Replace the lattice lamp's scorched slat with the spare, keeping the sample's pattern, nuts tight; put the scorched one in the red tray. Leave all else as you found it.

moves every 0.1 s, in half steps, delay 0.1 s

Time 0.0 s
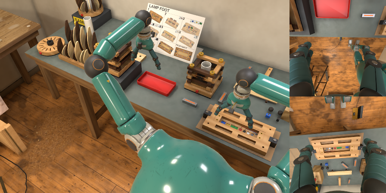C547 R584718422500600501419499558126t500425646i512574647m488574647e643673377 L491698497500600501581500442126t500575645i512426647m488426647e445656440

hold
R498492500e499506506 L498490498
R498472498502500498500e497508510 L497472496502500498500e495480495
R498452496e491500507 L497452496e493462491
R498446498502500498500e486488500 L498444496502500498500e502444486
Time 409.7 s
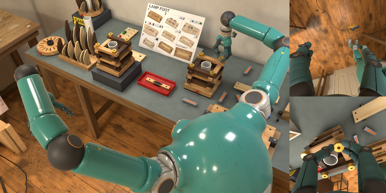C547 R594723534500600500555500417016t500484644i512515646m488518646e643671478 L402685398500600501585500553126t500575645i512426647m488426647e443638335

R502512502
R500512500
R500510500500504500500
R500506500500520500500
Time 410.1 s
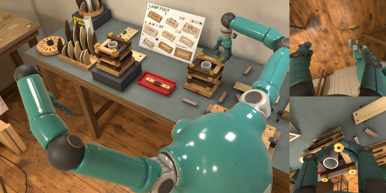C547 R595726534500600500555500417016t500484644i512515646m488518646e643672478 L402685398500600501585500553126t500575645i512426647m488426647e443638335

R500502500500542500500
R500502500500574500500
R500504500500600500500
R502504500500614500500
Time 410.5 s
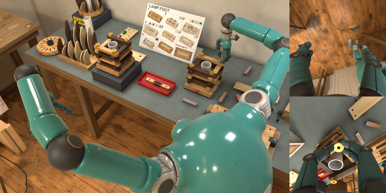C547 R595726534500600500526500404015t500484645i512515645m488517646e644672478 L402685398500600501585500553126t500575645i512426647m488426647e443638335

R500502498500616500500e500492498
R500502498502616498500
R500502498502616498500
R500504500500616500500
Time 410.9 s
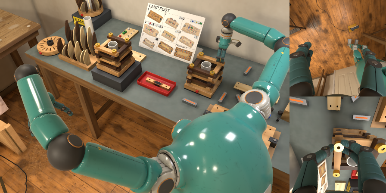C547 R596726534500600500445500417015t500484645i512515645m488517646e644671477 L402685398500600501585500553126t500575645i512426647m488426647e443637335

R500502500500618500500
R498502500500618500500
R498504500500618498500
R498502500500616498500e498492500
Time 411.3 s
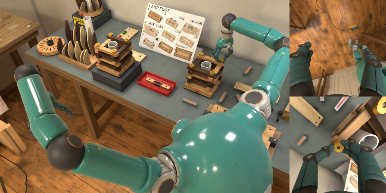C547 R596727534500600500401500489015t500484645i512515645m488517646e644671477 L402685398500600501585500553126t500575645i512426647m488426647e443637336

R498502500502616500500
R498502500502618500500
R498502500500618500500
R498504502500618500500
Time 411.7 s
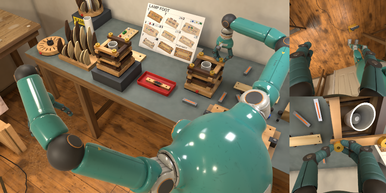C547 R595727533500600500427500569015t500484645i512515645m488517646e644670477 L402685398500600501585500553126t500575645i512426647m488426647e443638335

R498504502500616498500
R498502502500616498500e496494502
R500502502500618500500
R500502502500618500500
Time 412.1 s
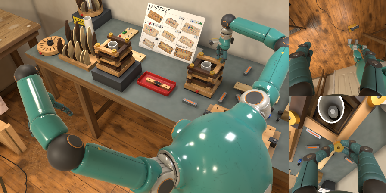C547 R595727533500600500506500600015t500484645i512515645m488517646e644670477 L402685398500600501585500553126t500575645i512426647m488426647e443637335

R500504502500616500500
R500504502500616498500
R500502502500616498500
R500502502500616498500e498494500
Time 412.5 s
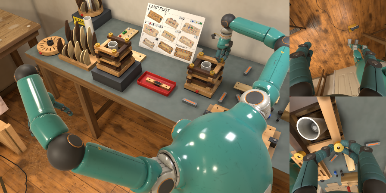C547 R595727534500600500580500560015t500484645i512515645m488517646e643670477 L402685398500600501585500553126t500575645i512426647m488426647e443637336

R500504502502618500500
R502502502502618500500
R502502502500608500500
R500504500500568500500
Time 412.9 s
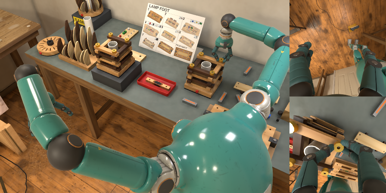C547 R595727534500600501597500478015t500484645i512515645m488517646e643669477 L402685398500600501585500553126t500575645i512426647m488426647e443637336

R500502500500526500500
hold
hold
R500504500500502500500t500509497i500494498m500492497
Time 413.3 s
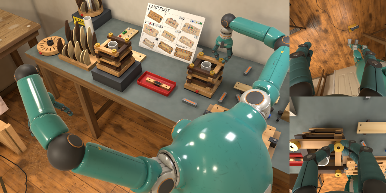C547 R595727534500600500586500449015t500484645i512515645m488517646e643669477 L402685398500600501585500553126t500575645i512426647m488426647e443637335

Rt500499500i500499500m500499500
R500502498500496500500t500498500i500501500m500501500
R500502498500482500500t500497500i500503500m500502500
R500500500498444500500t500497500i500504500m500504500
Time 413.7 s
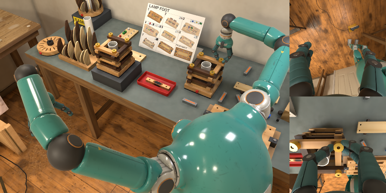C547 R595727534500600500586500449018t500482645i512516645m488518646e643669477 L402685398500600501585500553126t500575645i512426647m488426647e443637335

R500498500500408500500e498496502
R500498498500392500500
R500496498500388500500t500498500i500502500
R500498498500388500500t500498500i500503500
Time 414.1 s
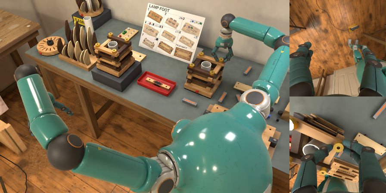C547 R595727534500600500600500504025t500479645i512520645m488522646e643669477 L402685398500600501585500553126t500575645i512426647m488426647e443638335

R500500498500388502500t500498500i500503501m500501501
R500500498498388502500
R500500500498388500500e498494500
R500500500500388500500t500499500
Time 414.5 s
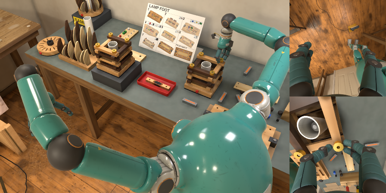C547 R595726533500600500564500577029t500477645i512523646m488523647e644670477 L402685398500600501585500553126t500575645i512426647m488426647e443638335

R502498500500388502500
R504502500500388500500
R502500500500388500500
R500500500498388500500
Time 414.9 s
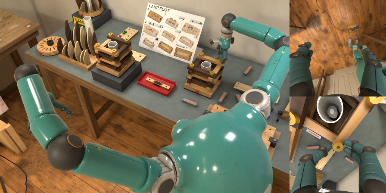C547 R595726534500600500486500599030t500476645i512523646m488523647e644670477 L402685398500600501585500553126t500575645i512426647m488426647e443637335

R500500500498388500500
R500500502500388502500
R502500502500388502500e500498500
R502500500500388500500
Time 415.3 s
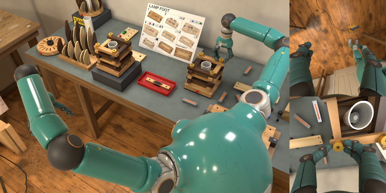C547 R595726534500600500417500556030t500476645i512523646m488523647e644671477 L402685398500600501585500553126t500575645i512426647m488426647e443637335

R500498500500388500500
R500500502498388500500
R500500502498388500500
R500500502500388502500e500498500
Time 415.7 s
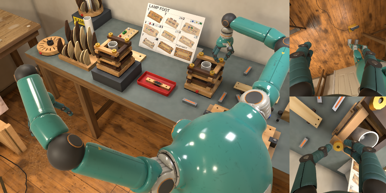C547 R596726534500600500403500476030t500476645i512523646m488523647e644671477 L402685398500600501585500553126t500575645i512426647m488426647e443637335

R500500502500388502500
R498500500500388500500
R498502500500388500500
R498504500500388500500
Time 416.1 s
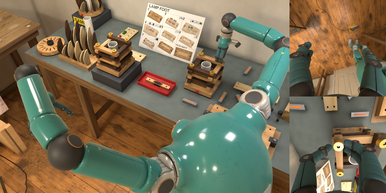C547 R595726534500600500453500412030t500476645i512523646m488523647e644671477 L402685398500600501585500553126t500575645i512426647m488426647e443638335

R500502502500396500500t500503500i500496500m500495500
R500502500500428500500t500511500i500488500m500488500e498498502
R498500500500466500500t500511500
Rt500504500i500495500m500499499
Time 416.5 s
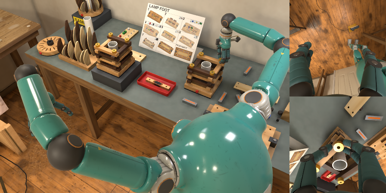C547 R595727534500600500522500402022t500479645i512519647m488519647e644672478 L402685398500600501585500553126t500575645i512426647m488426647e443637335

R500502500500510500500t500503498i500497498m500495497
R500502500500550500500t500511495i500491496m500490496
R502500500500590500500t500518492i500486494m500484494
R502500500500608500500t500519491i500485494
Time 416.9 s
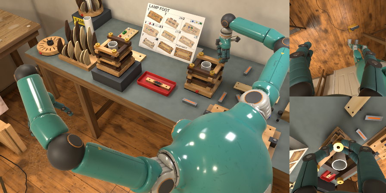C547 R595727534500600500511500401017t500482645i512516647m488516647e644672478 L402685398500600501585500553126t500575645i512426647m488426647e443637336

R502500500500612500500m500485494e500492498
R500498500500614500500t500518492
R500498500500614498500
R500498498502614498500
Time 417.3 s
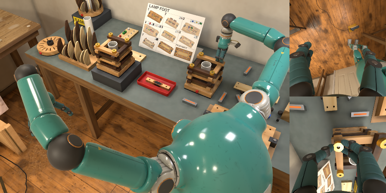C547 R595727534500600500435500424015t500483645i512516646m488515646e644671477 L402685398500600501585500553126t500575645i512426647m488426647e443638336

R500498498502614498500
R500500498500614500500
R500500500500614500500
R498498500500614500500e498492500
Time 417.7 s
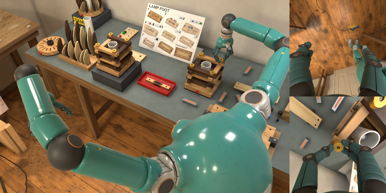C547 R596727534500600500400500499015t500483645i512515646m488515646e644671477 L402685398500600501585500553126t500575645i512426647m488426647e443637335

R498498500500614498500
R498498500500614498500
R498500500502614498500
R498500500502614500500
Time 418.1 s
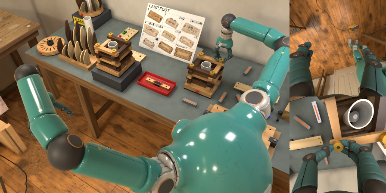C547 R596727534500600500433501574015t500483645i512515646m488515646e644670477 L402685398500600501585500553126t500575645i512426647m488426647e443638335

R498498500500614500500
R498500500500614500500e498492500
R498500500500614498500
R498498502500614498500
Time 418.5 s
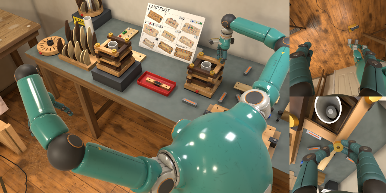C547 R595727533500600500511500599015t500483645i512515646m488515646e644670477 L402685398500600501585500553126t500575645i512426647m488426647e443637335

R498500502500612500500
R500500502502614500500
R500498502502614498500
R500498502500614498500
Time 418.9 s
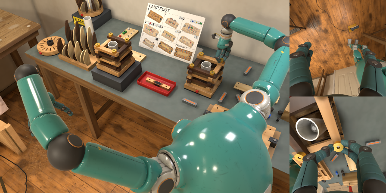C547 R595727534500600500582500558015t500483645i512515646m488515646e644670477 L402685398500600501585500553126t500575645i512426647m488426647e443637335

R500500502500614500500e498492500
R500500502500614500500
R500498502500606500500t500514494i500489496m500489496
R500498502500568500500t500505498i500496499m500496499
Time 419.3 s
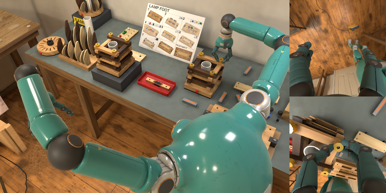C547 R595727534500600500597500476015t500483645i512515646m488515646e643669477 L402685398500600501585500553126t500575645i512426647m488426647e443637336

R500498500500528500500t500499500i500501500m500501500
R500500500t500498500i500502500m500502500
Rt500497500i500503500m500503500
Rt500496500i500504500m500504500
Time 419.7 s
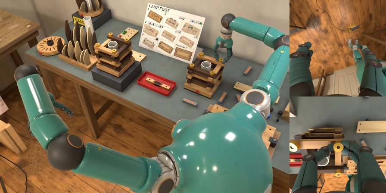C547 R595727534500600500585500448019t500481645i512517647m488517647e643669477 L402685398500600501585500553126t500575645i512426647m488426647e443637335

R500500500t500496500i500506500m500506500
Ri500504500m500504500
R500498500500494500500
R500498500500484500500
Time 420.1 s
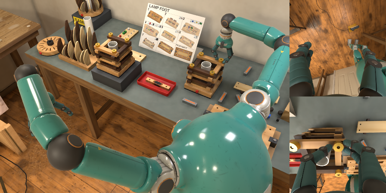C547 R595727534500600500585500448029t500477645i512522647m488522647e643669477 L402685398500600501585500553126t500575645i512426647m488426647e443637335

R500498500500450500500
R500498498500412500500
R500498498500394500500
R500498498500390500500e500498500
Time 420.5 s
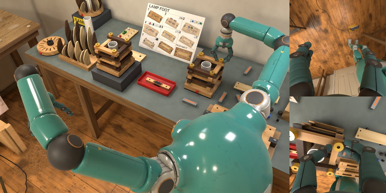C547 R595726534500600500598500482030t500476645i512523647m488523647e643669477 L402685398500600501585500553126t500575645i512426647m488426647e443637335

R500500498500388502500
R500500500500388502500
R502502498500388500500
R500498500500388500500
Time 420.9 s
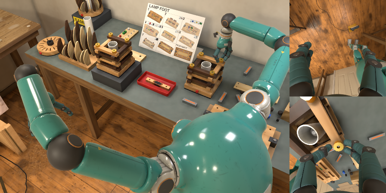C547 R595726534500600500580500560030t500476645i512523647m488523647e644670477 L402685398500600501585500553126t500575645i512426647m488426647e443637335

R502498500498388500500e500494498
R500500500498386500500
R500500500500388502500
R502500498500388502500
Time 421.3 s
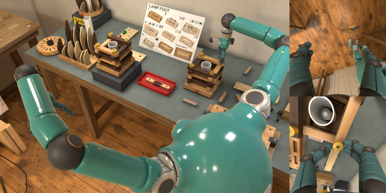C547 R595726534500600500508500600030t500476645i512523647m488523647e644669477 L402685398500600501585500553126t500575645i512426647m488426647e443637336

R502498500500388500500
R502500500500388500500
R500500502498388500500
R502500502498388500500
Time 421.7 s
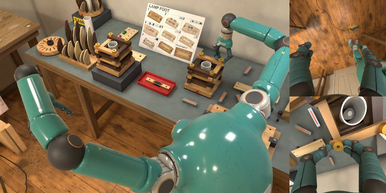C547 R595726534500600500432500573030t500476645i512523647m488523647e644670477 L402685398500600501585500553126t500575645i512426647m488426647e443637335

R500500502500388502500e500498500
R500500500500388502500
R500500500500388500500
R500500502500388500500
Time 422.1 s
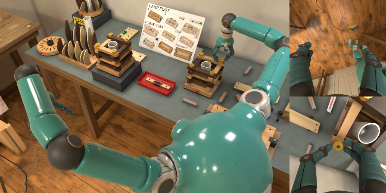C547 R596726534500600500400500499030t500476645i512523647m488523647e644671477 L402685398500600501585500553126t500575645i512426647m488426647e443638336

R500500502500388500500
R500500502500388500500e498498502
R500500500498388500500
R498500500498388500500
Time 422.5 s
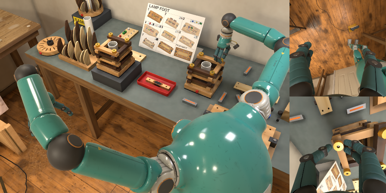C547 R595726534500600500434500425030t500476645i512523647m488523647e644671477 L402685398500600501585500553126t500575645i512426647m488426647e443638335

R498504500500388502500
R498504500500392502500t500503500i500496500m500496500
R500502500500424500500t500511500i500488500m500488500
R500500500500464500500t500511500
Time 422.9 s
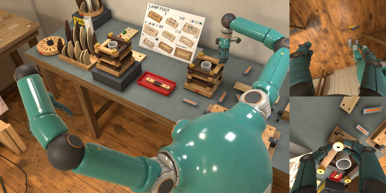C547 R595726534500600500510500401029t500477645i512522647m488522647e644672478 L402685398500600501585500553126t500575645i512426647m488426647e443638335

Rt500503499i500497499m500496499
R500500500500506500500t500509495i500494496m500493496
R500500500500546500500t500516492i500488494m500488494e498492500
R500500500500588500500t500517492m500487494
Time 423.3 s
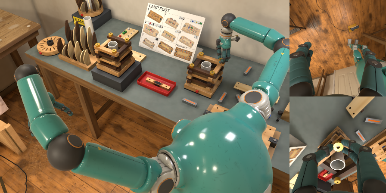C547 R595727534500600500524500403018t500482645i512516647m488516647e644673478 L402685398500600501585500553126t500575645i512426647m488426647e443638335

R500498500502608498500t500518492i500487495m500486494
R500498500500612498500m500486495
R500498500500612500500
R500498500502614500500
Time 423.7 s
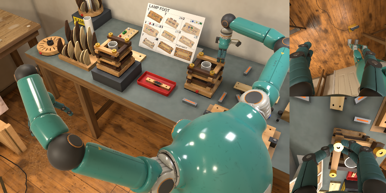C547 R595727534500600500454500411016t500483645i512516646m488516646e644672478 L402685398500600501585500553126t500575645i512426647m488426647e443637335

R500498498502614498500e500492498
R500498498500614498500
R500498500500614500500
R500498500500614500500
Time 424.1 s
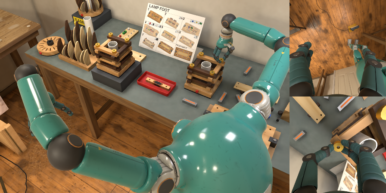C547 R596727534500600500403500476016t500483645i512515646m488516646e644671477 L402685398500600501585500553126t500575645i512426647m488426647e443637335

R500498500502614500500
R498498500500614498500
R498498500500614498500e498492500
R498498500500614500500
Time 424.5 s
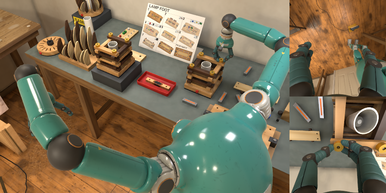C547 R596727534500600500418500557016t500483645i512515646m488515646e644671477 L402685398500600501585500553126t500575645i512426647m488426647e443637335

R498498500502614500500
R498498500500614498500
R498498500500614498500
R498498500500612500500
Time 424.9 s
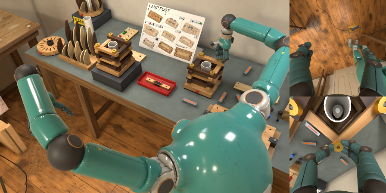C547 R595727533500600500488500599016t500483645i512515646m488515646e644670477 L402685398500600501585500553126t500575645i512426647m488426647e443638335

R500498502502612500500e498492500
R500498502500614500500
R500498502500614498500
R500498502500614498500
